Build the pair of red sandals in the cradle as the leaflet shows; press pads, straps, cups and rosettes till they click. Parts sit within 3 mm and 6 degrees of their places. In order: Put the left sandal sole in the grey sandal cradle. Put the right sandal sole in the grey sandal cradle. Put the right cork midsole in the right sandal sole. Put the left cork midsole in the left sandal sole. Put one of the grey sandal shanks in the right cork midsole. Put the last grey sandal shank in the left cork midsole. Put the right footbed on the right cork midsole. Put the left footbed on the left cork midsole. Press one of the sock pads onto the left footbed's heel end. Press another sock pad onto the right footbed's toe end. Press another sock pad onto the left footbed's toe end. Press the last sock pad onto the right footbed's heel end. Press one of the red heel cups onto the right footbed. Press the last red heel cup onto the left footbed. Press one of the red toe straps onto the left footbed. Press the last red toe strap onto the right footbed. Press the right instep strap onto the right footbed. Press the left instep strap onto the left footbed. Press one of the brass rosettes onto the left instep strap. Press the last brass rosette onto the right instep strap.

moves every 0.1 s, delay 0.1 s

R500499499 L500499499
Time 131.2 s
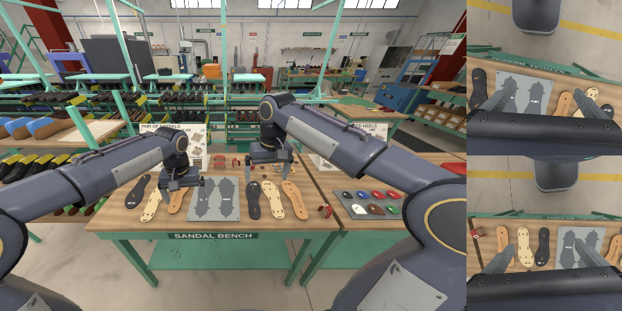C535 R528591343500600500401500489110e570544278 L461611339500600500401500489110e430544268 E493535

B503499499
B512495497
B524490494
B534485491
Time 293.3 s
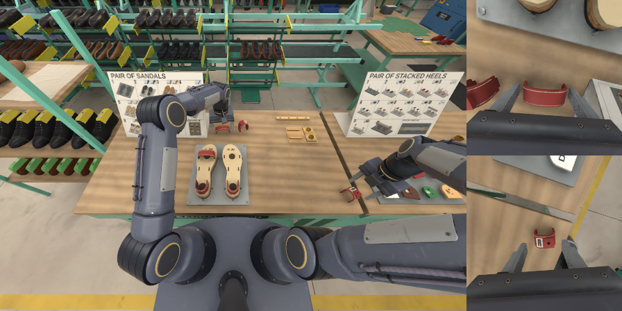C557 R618639303500600500536500407062e580536250 L488656392500600500401500487088e457569325 E500556

L500499499500500500460
L500499499500500500460
L499499499500500500460
hold
L499499499500500500460
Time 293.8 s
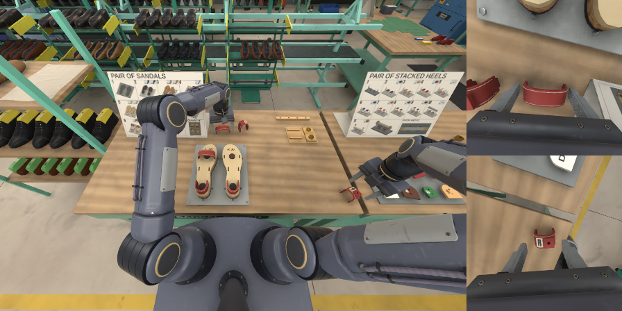C557 R618639303500600500536500407062e580536250 L488656392500600500401500487083e457569325 E500556

L499499499500500500490
L499499499500500500490
L499495499500500500490
L500490499
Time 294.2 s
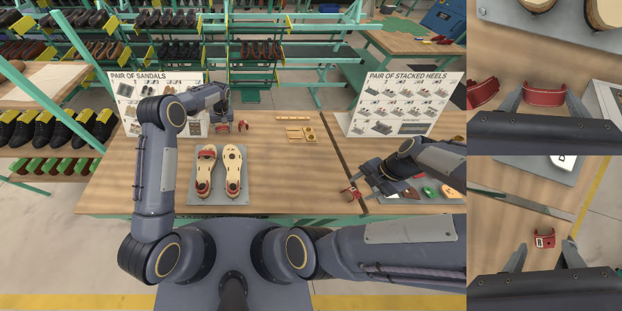C557 R618639303500600500536500407062e580536250 L488656392500600500401500487072e457569325 E500556

L500482499
L499478499
L499480499
L499487499
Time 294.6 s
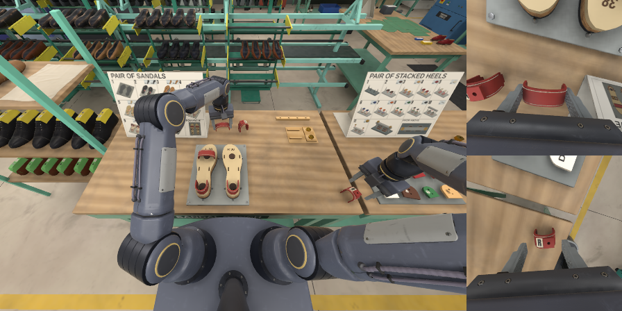C557 R618639303500600500536500407062e580536250 L488649392500600500401500487072e457567323 E500556

hold
L500498499
hold
hold
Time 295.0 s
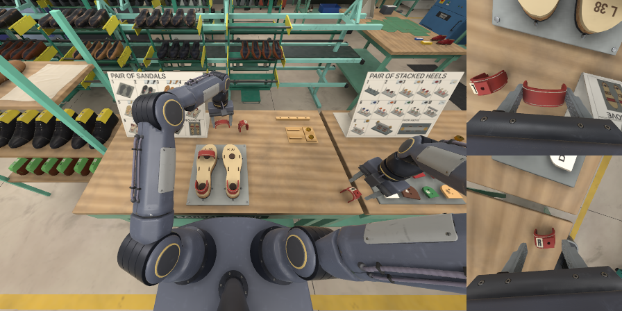C557 R618639303500600500536500407062e580536250 L488646392500600500401500487072e457566323 E500556

hold
R498504499 L500497494
R498510498500501500500 L501494488
R499519498 L504491478500501500500
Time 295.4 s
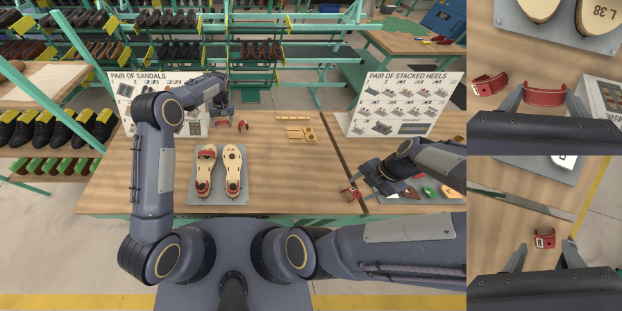C557 R617640303500600500536500407062e580535250 L489645390500600500401500487072e457565322 E500556

R499525498500501500500 L507490468500503500500
R499524499 L511490459500504500500e492475478
R499519499 L512492453500504500500
R499514499 L512494450500505500500
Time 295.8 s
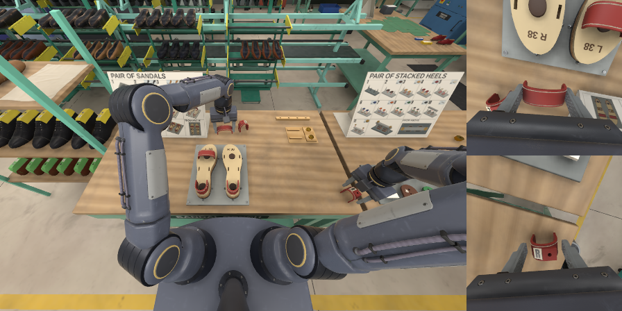C557 R617651302500600500535500406062e581536260 L493641375500600501400500491072e455556314 E500556

R499508499500500499460 L512496452499505500500
R499504499500500500460 L512498454499504500500
R499501499500500500460 L510500459499503500500
L507503469499503500500
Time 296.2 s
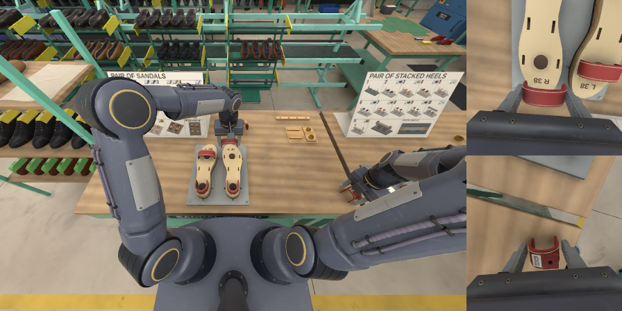C557 R617654302500600500535500406054e581537265 L498640355500600501400500498072e453546303 E500556

R499498499500500500460 L505504478
R500498500500500500490 L503504485
R500499499501500500490 L501503491
R499500499500500500490 L500502495
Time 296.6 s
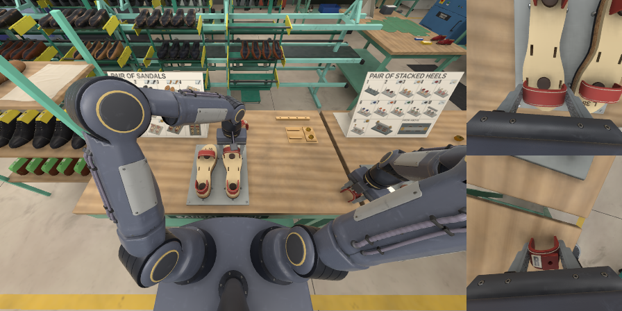C557 R617654303500600500535500406047e581537266 L500642347500600500400500500072e453543299 E500556

L500501497
L499501498
R499498499 L499500498
R499494499 L499499499
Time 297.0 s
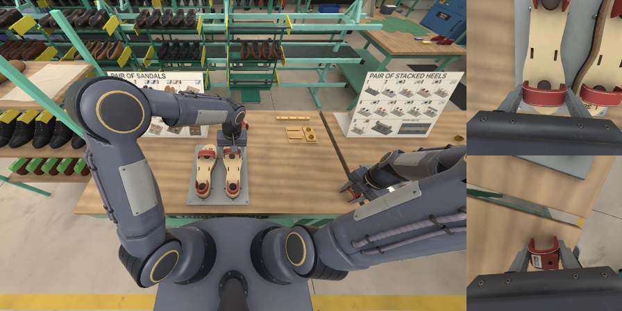C557 R617654303500600499535500406047e581537266 L500643346500600500400500500072e453543299 E500556

R499489499
R499483499
R499478499
R499481499
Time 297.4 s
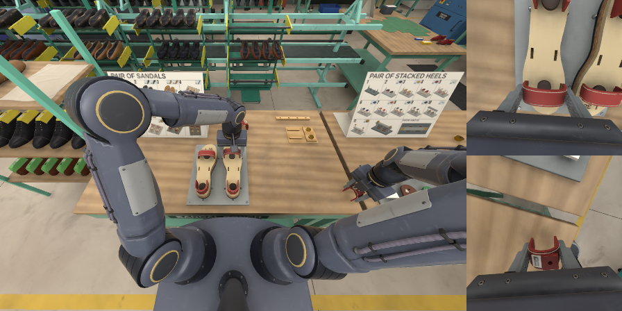C557 R617649303500600500535500406047e581536261 L500643346500600500400500500072e453543299 E500556

R499487499
R499493499
hold
hold
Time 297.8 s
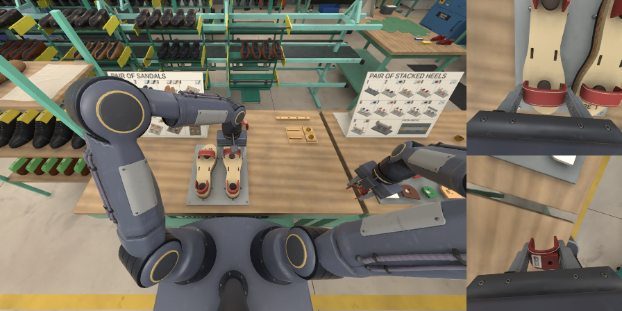C557 R617644302500600499535500406047e580535255 L500643346500600500400500500072e453543299 E500556

L499502500501501499500
L499505500
L499506500
L499506499
L499508499
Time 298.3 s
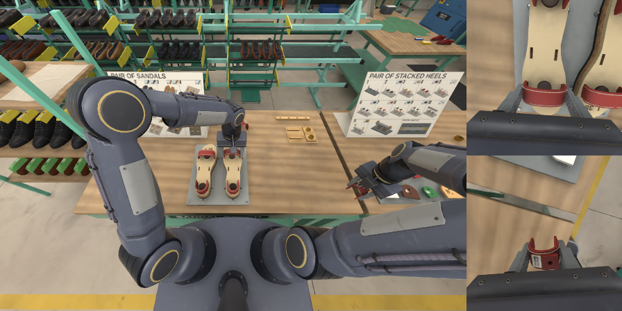C557 R617644302500600499535500406047e580535255 L501645346500600500400500501072e453544300 E500556

L499508499
hold
L499503499
hold
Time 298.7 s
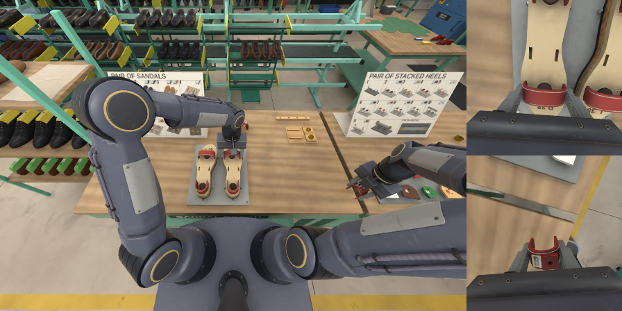C557 R617644303500600499535500406047e580535255 L501647346500600500400500501072e454544301 E500556

hold
L499500499
L499498499
hold
hold
R499499499
L499498499
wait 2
L499499499500500500516
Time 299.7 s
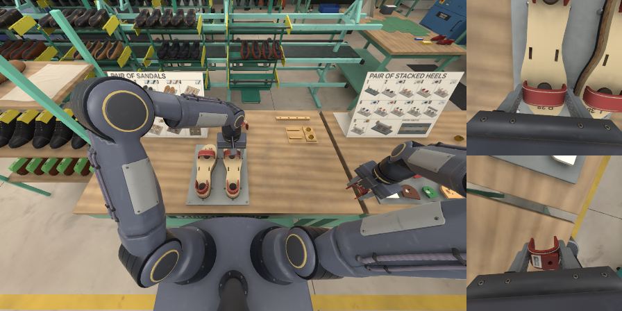C557 R617644303500600499535500406047e580535255 L500647346500600501400500501072e453544301 E500556

L499500499
hold
hold
hold
hold
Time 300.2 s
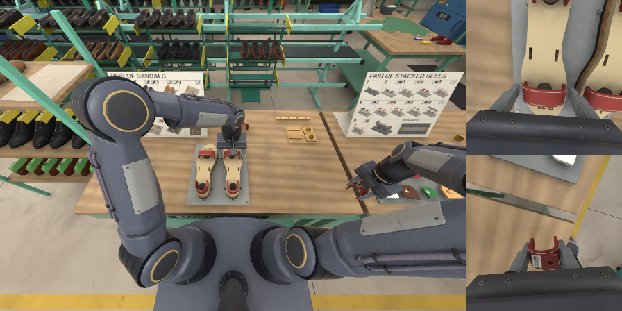C557 R617644303500600499535500406047e580535255 L500647346500600500400500501088e453544301 E500556

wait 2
R494497500 L499494499
R487496502501499499500 L499488499
R476494505501497499500 L499482499
R465493507500495500500 L498479499
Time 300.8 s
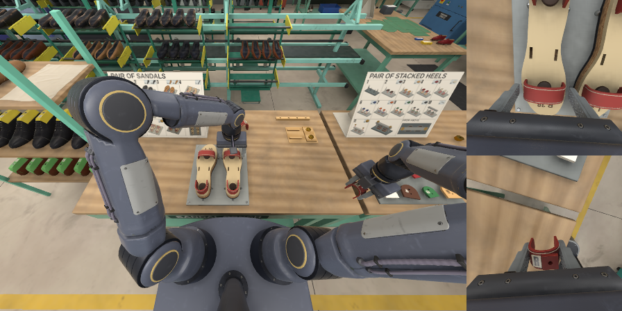C557 R615643303500600500535500406047e580535252 L500645346500600500400500501088e453544300 E500556

R456493509500490501500 L491479498
R451494510500486501500 L482482497
R450495510500484500500 L469483496
R449496510500483500500 L458483496
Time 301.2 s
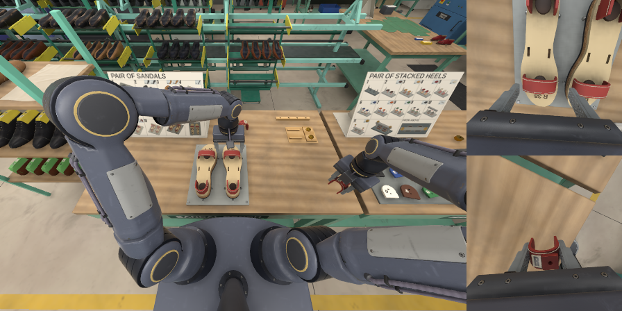C557 R597641308500600500548500412047e581536246 L497636346500600500400500501088e448541295 E500556

R448496510500482501500 L452484495
R450496510500482501500 L452485495
R449497511500482501500 L451485495
R449497511500483500500 L451486494
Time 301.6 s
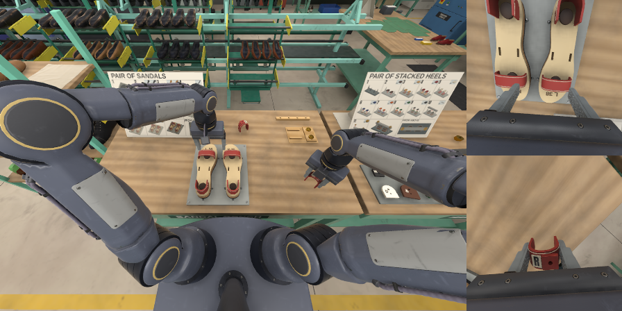C557 R575639313500600500570500429047e582536249 L477629344501600501400501501088e437537285 E500556

R449498511500482500500 L451488494
R450498510501483501500 L454491495
R450498511501483501500 L460495496
R450499511500482501500 L468500496
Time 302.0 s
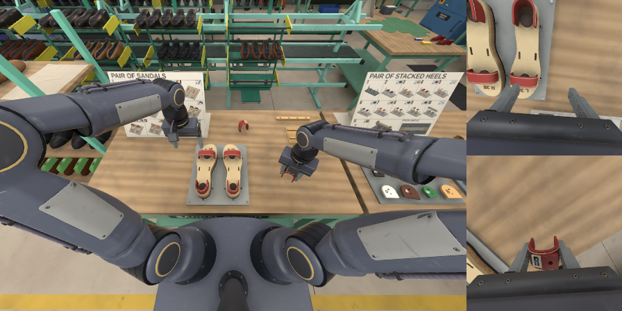C557 R553639318501600500586499450047e578535259 L456624342501600501400501501088e428536275 E500556

R451500511500482501500 L480503497
R451499511500483501500e474499527 L489503498
R450500511500483501500 L494502498
R451501511500483501500 L498501499
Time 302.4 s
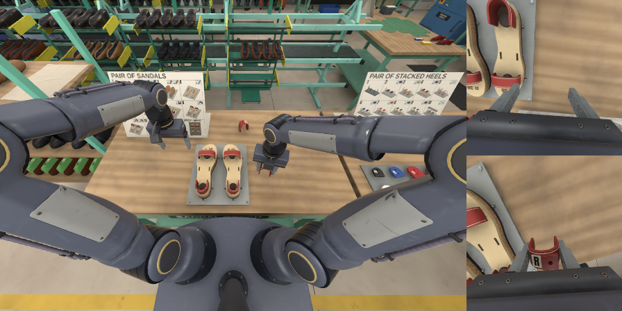C557 R531638323501600500597499475047e568534272 L446625341501600500400501501088e426536272 E500556

R454502510500486501500
R458503509501489501500
R468504507501493500500
R477504505
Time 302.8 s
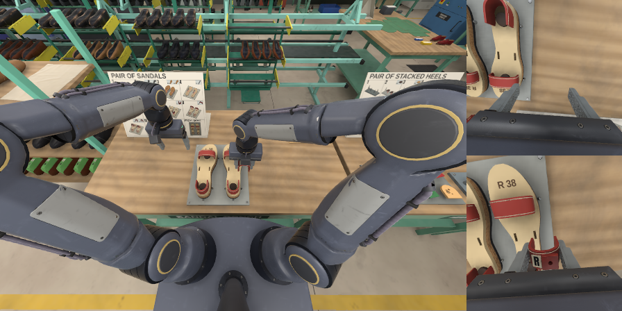C557 R510640328500600500600500497047e557536283 L446625341500600500400500501088e426536271 E500556

R485503503500499501500
R492502501
R497501500
R498500500
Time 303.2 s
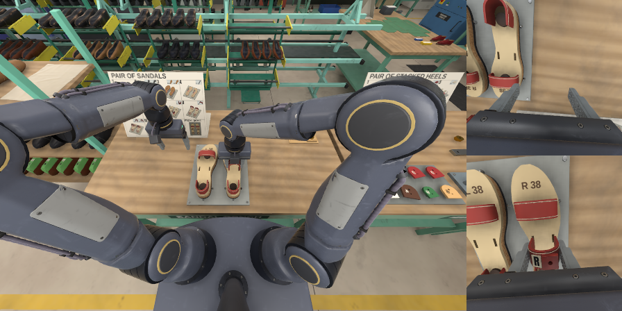C557 R503641330500600500600500500047e551538287 L446625341500600500400500501088e426536271 E500556

hold
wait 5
L501499499
R501500499 L502499499
hold
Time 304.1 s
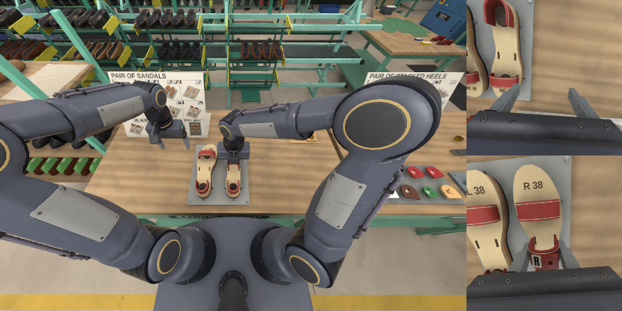C557 R502641330500600500600500500047e551538288 L446625341500600500400500501088e426536271 E500556

hold
R501499499
hold
R501500499
R501502499500500499500
R501505500
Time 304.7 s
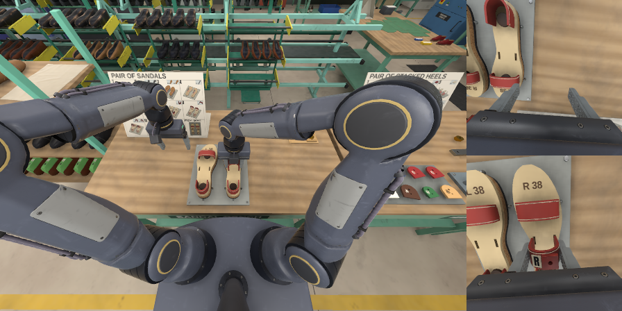C557 R503642330500600500600500500047e551538288 L446625341500600500400500501088e426536272 E500556

R501506500
R501507499
R501507499
R501507499
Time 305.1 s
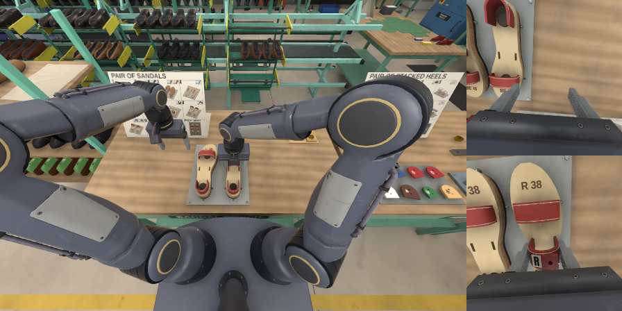C557 R503644330501600500600499500047e550538289 L446625341500600500400500501088e426536272 E500556

R501505499
hold
hold
R501501499
R501498499
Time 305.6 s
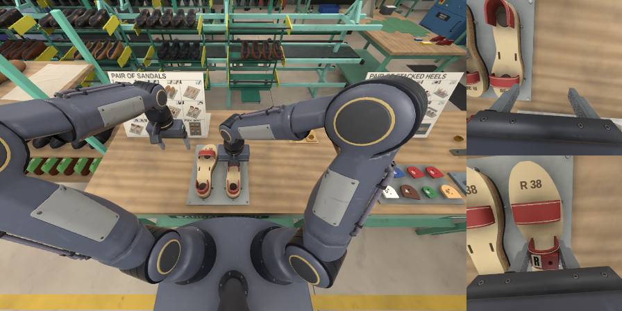C557 R503646330500600500600500500047e549539290 L446625342500600500400500501088e426536272 E500556

hold
hold
hold
hold
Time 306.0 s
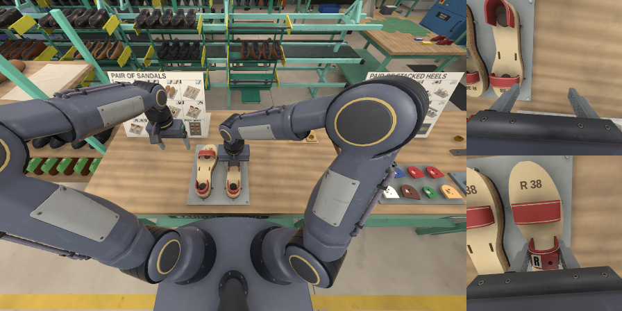C557 R503645330501600500600499500047e549539290 L446625341500600500400500501088e426536271 E500556

hold
R500499499501500500516
R500500499
hold
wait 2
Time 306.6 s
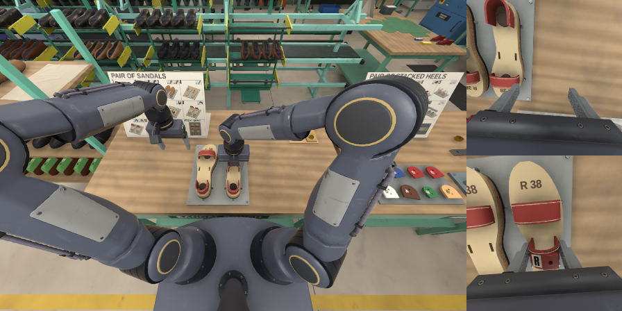C557 R503646330501600500600499500058e549539290 L446625341500600500400500501088e426536272 E500556

hold
hold
hold
R501494499
R501487499 L502499499500500500476
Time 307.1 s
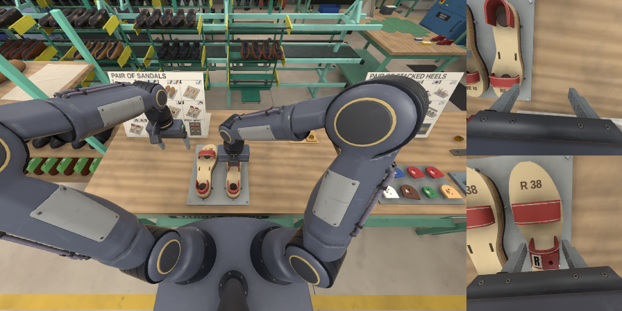C557 R503645330501600500600499500063e549539290 L446625341500600500400500501088e426536272 E500556

R500480499 L505497502
R501475499500501500500e506495488 L510496507501500500500
R505471502500504500500e508494487 L520495514502499500500
R510468505500507500500e511495487 L529495521503499500500
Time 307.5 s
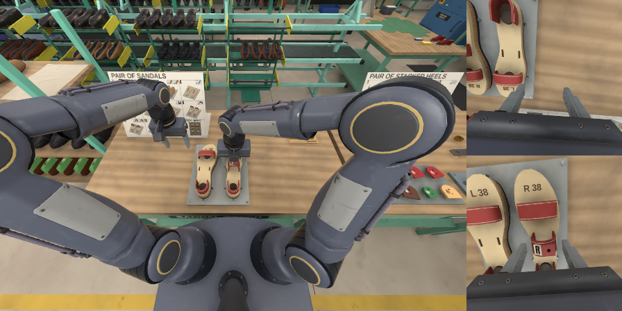C557 R503636330501600500600499498063e552537286 L449624344500600501400500501064e427536273 E500556

R517472510500513500500 L536499527504499500500
R524478514500520500478 L540503530505498500500
R533484519500529500500 L541505532506497500500
R539489524500537500500 L542507532507497500500
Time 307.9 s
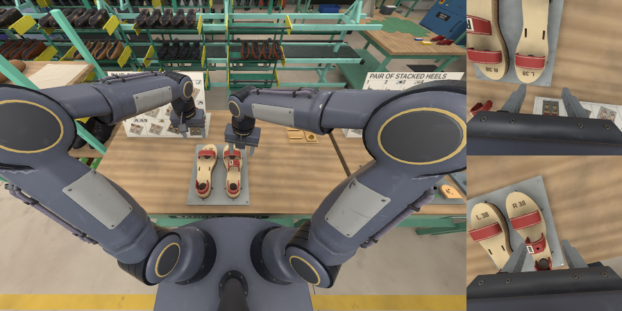C557 R512625336500600500596500474063e557535281 L465624356500600507400500498064e433538284 E500556

R542495526500541500500 L541508532507498500500
R543499526500543500500 L540509532507498500500
R544503527500543500500 L540509531507498501500
R543506526500542500500 L539509530506498501500
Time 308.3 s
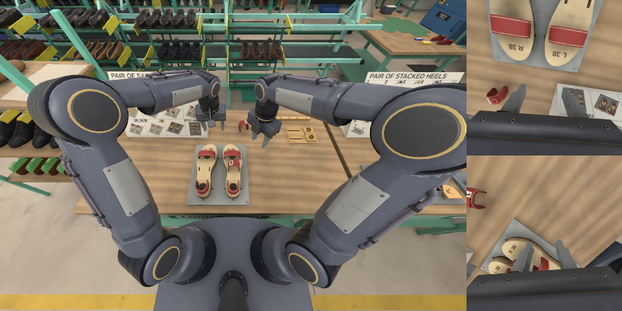C557 R530623347500600500562500422041e561535281 L483629370499599516400500494064e444542296 E500556

R544508527500543500500e496505514 L540510532506497500500
R543509527500543500500 L540511532507497500500
R541510526501542499500 L538510530507498500500
R543511526501543499500 L537510529506498500500
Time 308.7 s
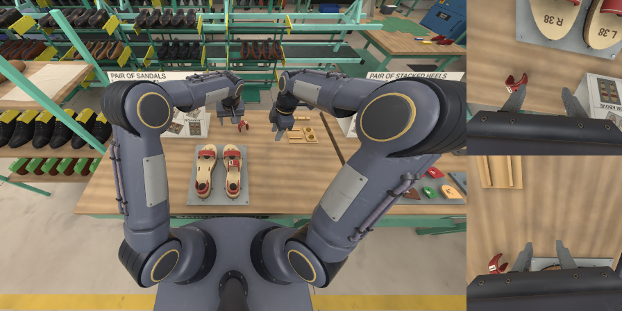C557 R549627359499600499501499400041e560538287 L501633384497597525400500490064e459550307 E500556

R543511526500543500500 L531509524505499500500
R541511526500542500500 L524507518503499500500
R540512526501542499500 L515505512
R542513526501543499500 L509504507501500500500
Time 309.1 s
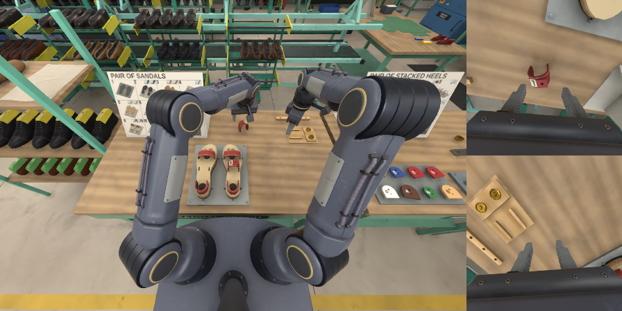C557 R568632371500600500439499420041e559543297 L514637394496595530401500488064e471559314 E500556

R541512525500542500500e500525532 L504502504
R540511525500541500500 L502500502
R537511524501535500500
R536511522501529499500
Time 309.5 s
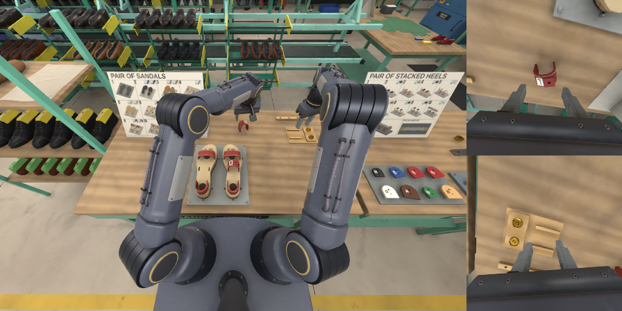C557 R587638383500600499404499472041e560554311 L516638396496595531401500488064e474562316 E500556

R531509519500521499500
R526507516500513500500
R517505511501506500500
R511503506
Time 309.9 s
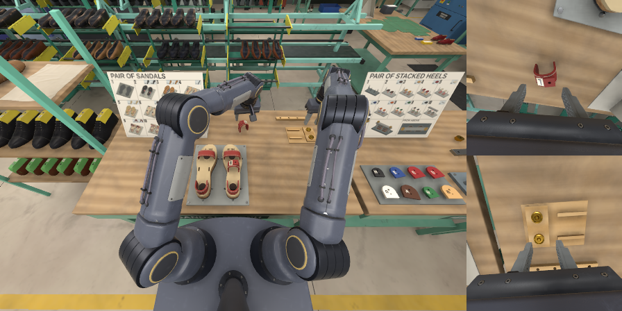C557 R600642391500600499400500500041e566567321 L516639396496595531401500488064e474562316 E500556

R505501503
R502500501
R500499501
R500499500
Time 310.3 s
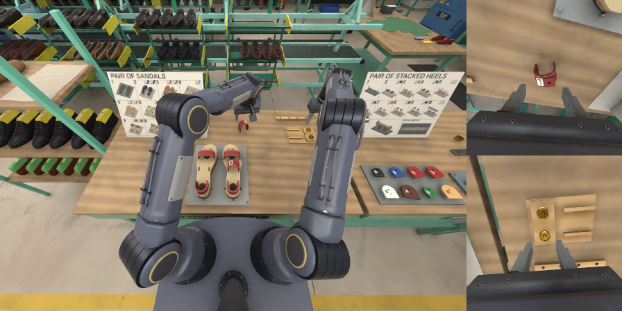C557 R603643393500600500400500501041e569570323 L516638396496595531401500488064e474562316 E500556

hold
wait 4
R497498498 L498499498
hold
L498499499
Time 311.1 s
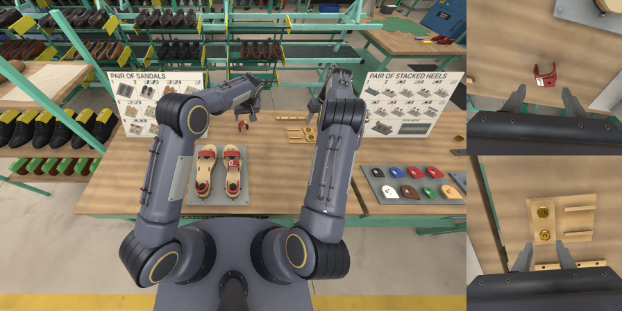C557 R602643393500600500400500500041e569571323 L515639396496595530401500488064e474562316 E500556

hold
hold
R499499499 L500502498500496500500
L500505498500491500500
L500507498500487500500
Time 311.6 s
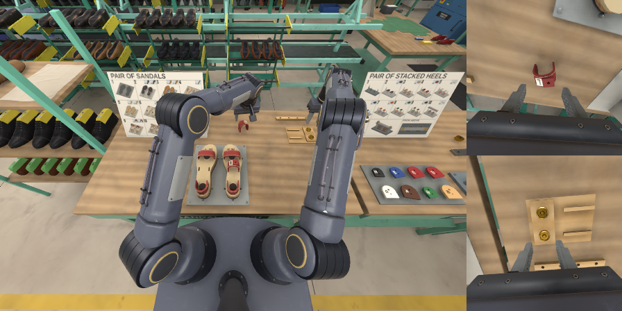C557 R602643393500600500400500500041e569570323 L515639396496595530401500486064e474562316 E500556

L498509498501485500500
L498513498501488500500
L499517498500493500500
L499520498
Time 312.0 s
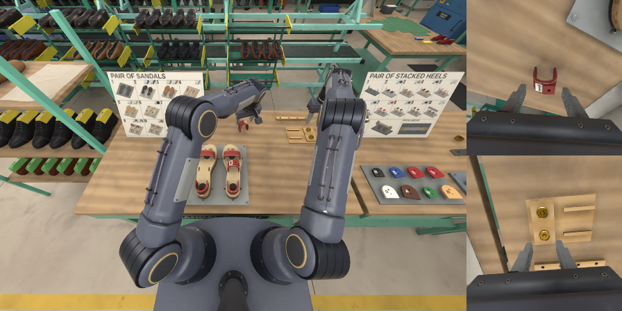C557 R602643393500600500400500500041e569570323 L515644396490595530406500467064e479565316 E500556

L499522499
L499517499
L499511499
L499504499
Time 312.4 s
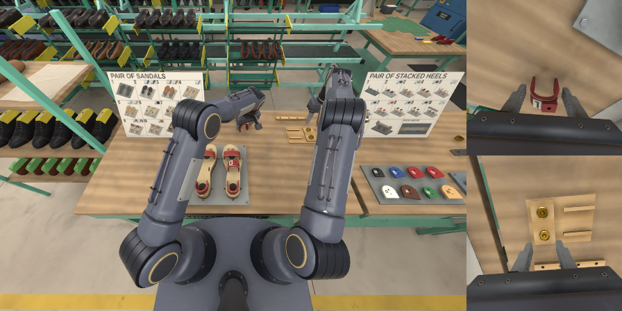C557 R602643393500600500400500500041e569570323 L515653395489595529406500465064e480568318 E500556

hold
hold
L499499499500500500460
L499499499500500500460
L499499499500500500460
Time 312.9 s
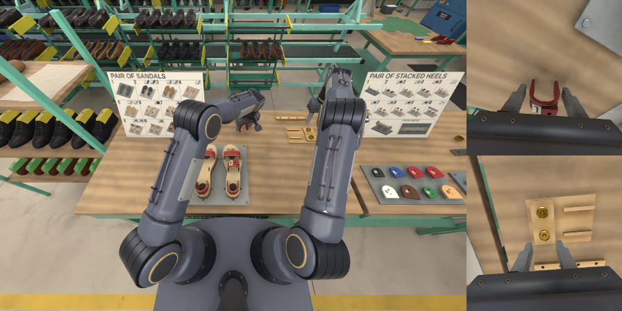C557 R602643393500600500400500500041e569570323 L515654395489595529406500465064e481569318 E500556

hold
L499499499500500500460
L499499499500500500490
L499499499500500500490
L499495499500500500490
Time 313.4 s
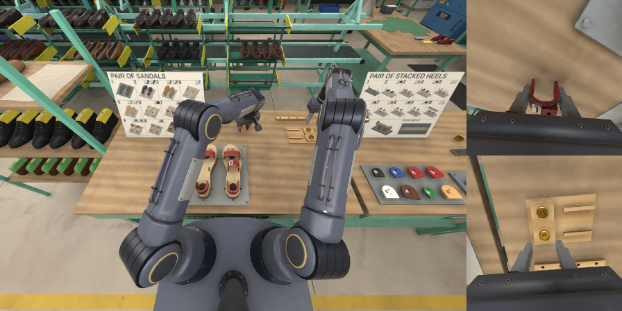C557 R602643393500600500400500500041e569570323 L515654395489595529406499465047e481569318 E500556

L499490498
L499482498
L499477499
L499481499
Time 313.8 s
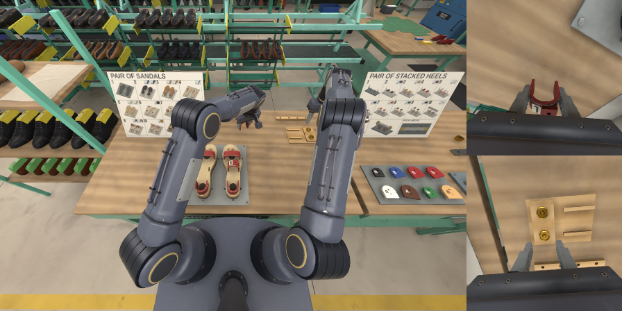C557 R602643393500600500400500500041e569570323 L515648395489595529406499465047e480567317 E500556

L499488499
L499493499
hold
hold
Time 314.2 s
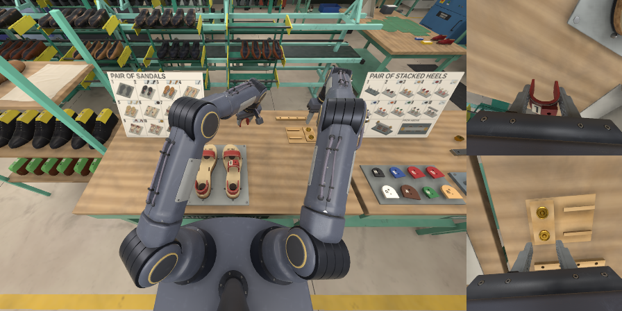C557 R602643393500600500400500500041e569570323 L515644395489595529406499465047e479565316 E500556

R499502498 L497497494e494496499
R499507497 L495493487
R498514497500501500500 L490488476501501499500
R498518497 L486486466500503500500
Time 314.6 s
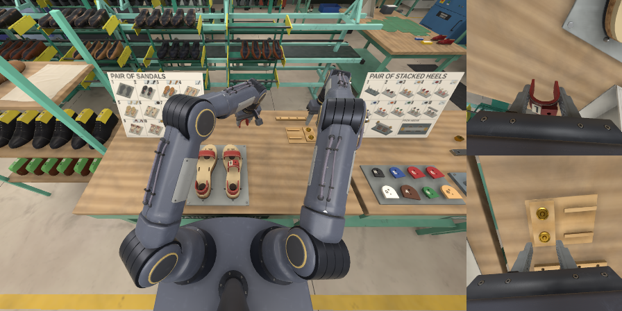C557 R602646392500600500400500501041e569570323 L514642392489595529406500465047e477563315 E500556

R499517497 L482485458500505500500
R499514499 L479486454499506500500
R499510499 L476487453499507500500
R500506499500500500460 L475488453499508500500
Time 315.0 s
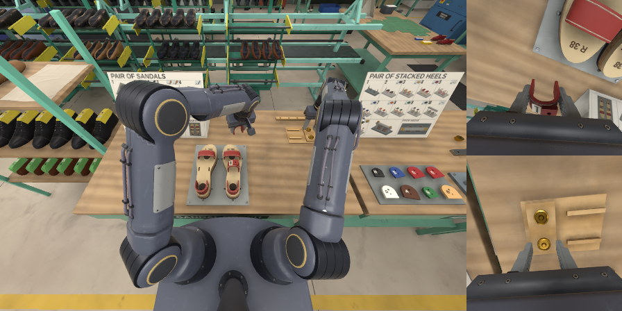C557 R602654392500600500400500501041e569573324 L506636373492595530404500473047e467548302 E500556

R500502499500500500460 L474489454500507500500
R499500499500500500460 L472490454500507500500
R499499499500500500461 L470492455499507500500
R499499499 L470494456499508501500
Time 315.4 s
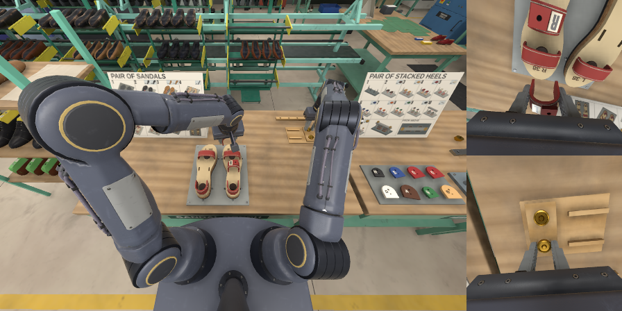C557 R602655392500600500400500501024e569574325 L494632354496595531401501484047e453537287 E500556

L468497457499507501500
L466500460499507500500
L468506468499506500500
L471512474500505500500
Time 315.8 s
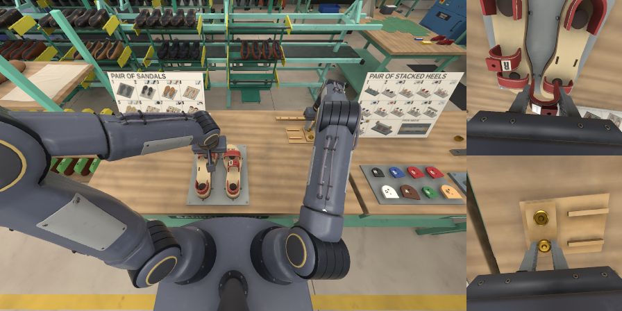C557 R602655392500600499400500501023e569574325 L480631336499595531400500496047e437533271 E500556

L479516484500503500500
R500498499 L485518491500502501500
R500495499 L491515496
R500490499 L496509498500500500500
